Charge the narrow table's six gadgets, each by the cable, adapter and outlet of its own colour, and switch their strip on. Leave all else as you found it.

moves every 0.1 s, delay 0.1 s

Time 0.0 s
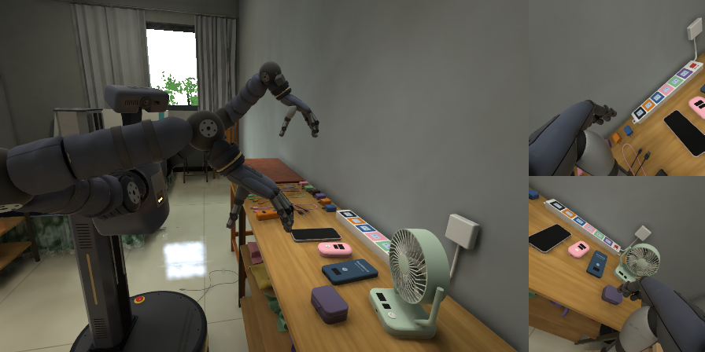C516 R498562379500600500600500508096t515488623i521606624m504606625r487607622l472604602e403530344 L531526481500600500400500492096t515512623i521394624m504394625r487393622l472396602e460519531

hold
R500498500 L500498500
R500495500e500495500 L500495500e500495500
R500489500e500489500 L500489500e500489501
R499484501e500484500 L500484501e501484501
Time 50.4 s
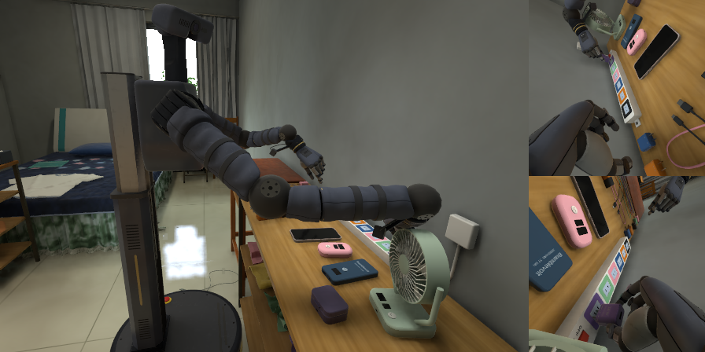C516 R599590409552585513478499598012t514532623i514574624m507545562r490543556l478542551e505549383 L556575510546586520460500592027t515483625i515424625m507457574r490460566l478461559e478548584

R500496501498500500500e498497495
R500496501
hold
hold
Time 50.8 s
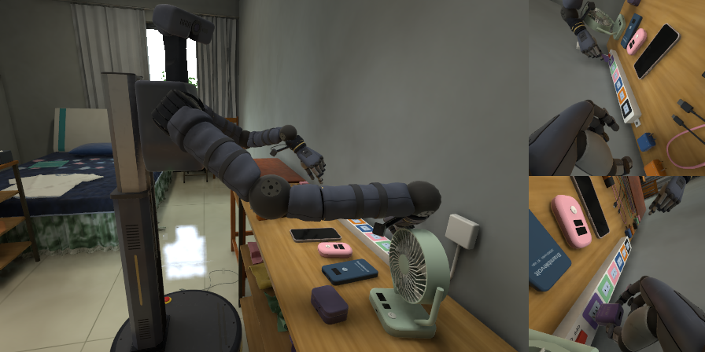C516 R599589409552585511478500598012t515532623i515574624m507545562r490543556l478542551e504548382 L557575510546586520460500592027t515483625i515424625m507457574r490460566l478461559e478548584

R500499500
hold
R500501501501500500500
R500502502
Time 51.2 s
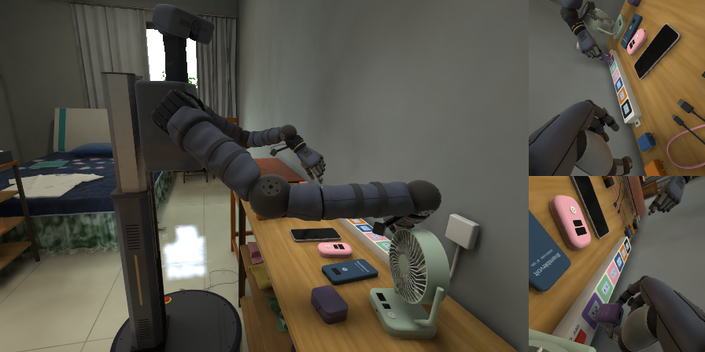C516 R599589409552585511478500598012t515532623i515574624m507545562r490543556l478542551e505548382 L557575510546586520460500592027t515483625i515424625m507457574r490460566l478461559e478548584

R500503502
R500503502
R500503500
R500503499500501500500
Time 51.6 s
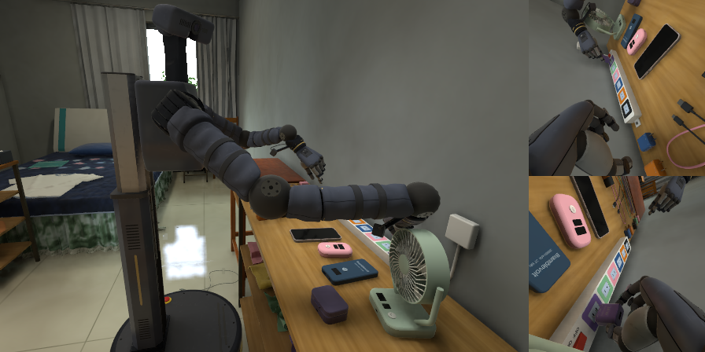C516 R599590410552585512478499598012t515532623i515574624m507545562r490543556l478542551e505548383 L556575510546586520460500592027t515483625i515424625m507457574r490460566l478461559e478548584

R500503497
R500503495500500500500
R501503494
R501503495
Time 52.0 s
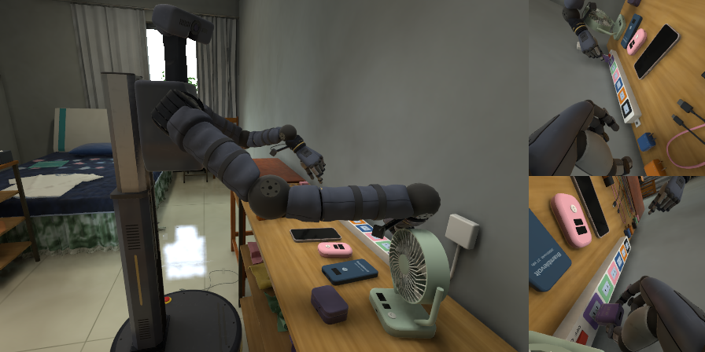C516 R599590409552584512479499598012t515532623i514574624m507545562r490543556l478542551e504548382 L556575510546586520460500592027t515483625i515424625m507457574r490460566l478461559e478548584

R500504499
R499504502
R499506502
R500507500
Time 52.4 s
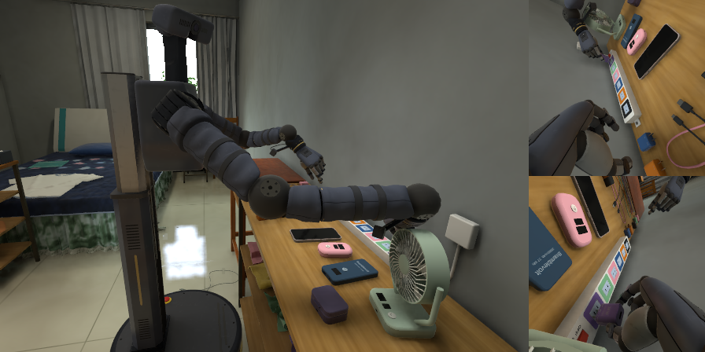C516 R599590409553584512479499598012t514532623i514574624m507545562r490543556l478542551e504548382 L556575510546586520460500592027t515483625i515424625m507457574r490460566l478461559e478548584

hold
hold
hold
R500500500
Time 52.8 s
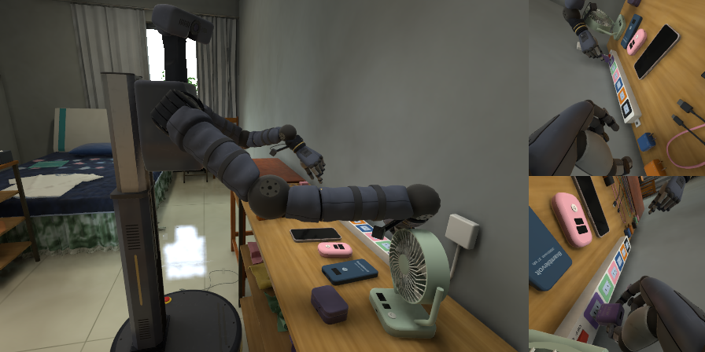C516 R599590409553584512479499598012t514532623i514574624m507545562r490543556l478542551e504549383 L556575510546586520460500592027t515483625i515424625m507457574r490460566l478461559e478548584

R499496499
R500495499500500500500
hold
hold
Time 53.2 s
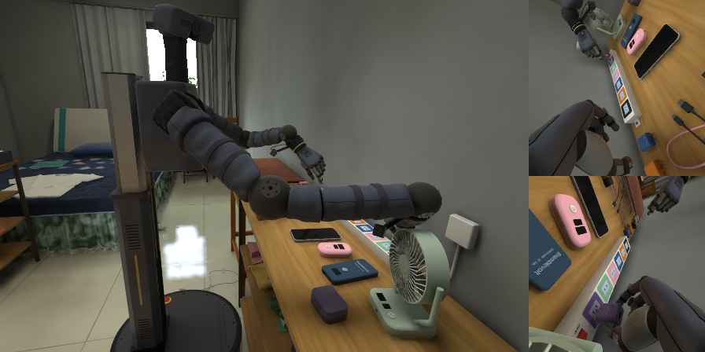C516 R599589409552584512479499598012t515532623i515574624m507545562r490543556l478542551e504548382 L557575510546586520460500592027t515483625i515424625m507457574r490460566l478461559e478548584

hold
R501501503
R502503505499500500500
R501504504
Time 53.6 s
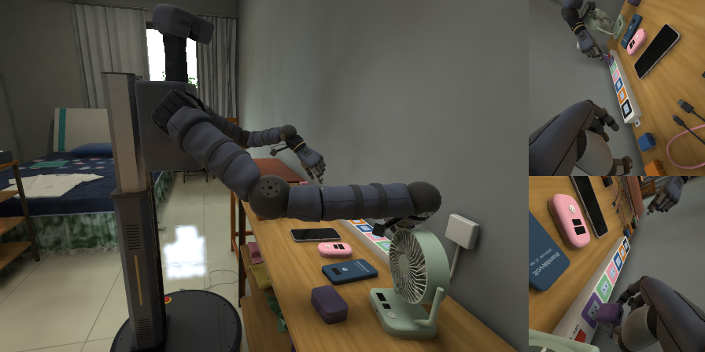C516 R599589410552584512479499598012t515532623i515574624m507545562r490543556l478542551e505548383 L557575510546586520460500592027t515483625i515424625m507457574r490460566l478461559e478548584

R500503502
R500503500
R500503498
R500503496
